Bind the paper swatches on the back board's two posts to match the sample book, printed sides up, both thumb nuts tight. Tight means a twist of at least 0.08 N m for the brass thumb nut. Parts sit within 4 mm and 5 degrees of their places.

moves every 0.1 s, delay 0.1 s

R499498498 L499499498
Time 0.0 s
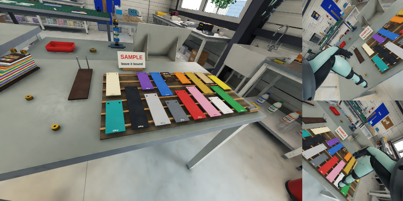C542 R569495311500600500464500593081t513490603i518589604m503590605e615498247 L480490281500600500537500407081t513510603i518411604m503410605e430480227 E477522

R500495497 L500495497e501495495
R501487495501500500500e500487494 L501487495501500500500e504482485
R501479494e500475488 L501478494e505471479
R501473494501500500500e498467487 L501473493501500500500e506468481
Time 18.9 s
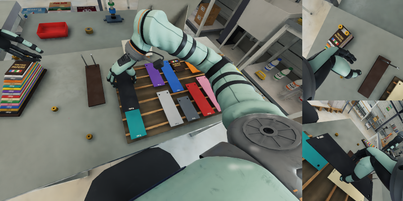C559 R478580315500600500406500465053t515502604i518568605m503568605e563565325 L410568329571569514570428497030t513482604i520440606m505439605e402504248 E474549

R454497519e453499502
R454499519
R456502518
R462503515
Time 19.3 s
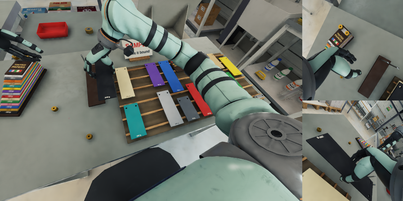C560 R458579324501600500407500464053t515502604i518568605m503568605e543563325 L410568329571569514570428497030t513482604i520440606m505439605e403504248 E474549

R469503512
R479503509
R487502506
R494500503501500501500
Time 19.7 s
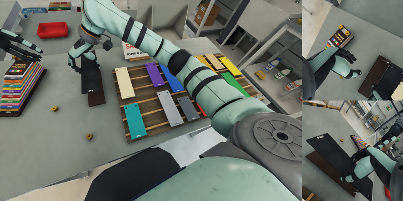C560 R446580328500600500407500464053t515502604i518568605m503568605e534561323 L410568329571569514570428497030t513482604i520440606m505439605e403504248 E474549

hold
hold
hold
hold
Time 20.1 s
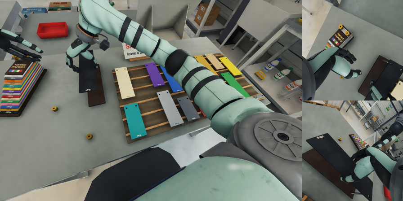C560 R444581329499600501407500464053t515502604i518568605m503568605e532561322 L410568329571569514570428497030t513482604i520440606m505439605e403504248 E474549

hold
R502499499
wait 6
R500499499501499500500
R499499499
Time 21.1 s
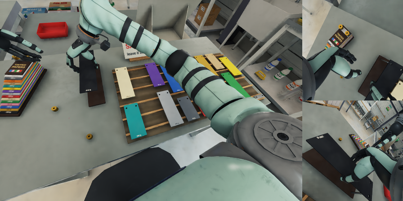C560 R445581329499600501407500464053t515502604i518568605m503568605e532561323 L410568329571569514570428497030t513482604i520440606m505439605e403504248 E474549

R499500499
R500502499
R501503499
R501503499
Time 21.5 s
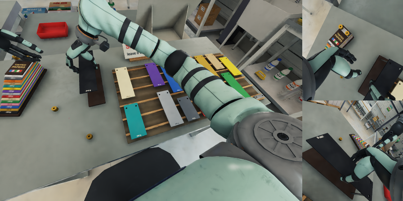C560 R444582329500600501407500463053t515502604i518568605m503568605e531562322 L410568329571569514570428497030t513482604i520440606m505439605e403504248 E474549

R501503499
R501503499
R501503499
R501502499
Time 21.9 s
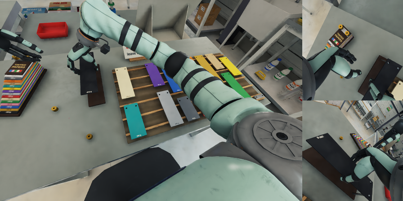C560 R444584329499600501407500463053t515502604i518568605m503568605e532563322 L410568329571569514570428497030t513482604i520440606m505439605e403504248 E474549

hold
hold
hold
hold
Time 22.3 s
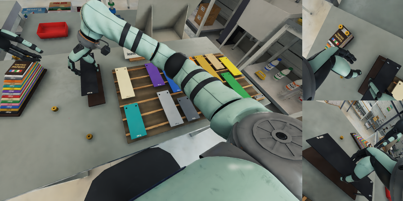C560 R444585329500600501407500463053t515502604i518568605m503568605e532563322 L410568329571569514570428497030t513482604i520440606m505439605e403504248 E474549

hold
hold
R501500499
R501502499
R502505499
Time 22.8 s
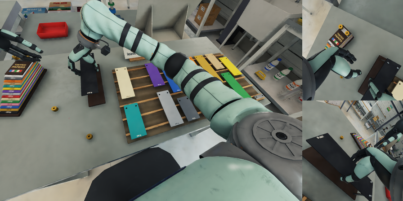C560 R444586329500600501407500463053t515502604i518568605m503568605e532564322 L410568329571569514570428497030t513482604i520440606m505439605e403504248 E474549

R501508499
R501510499
R501511499
R501511499
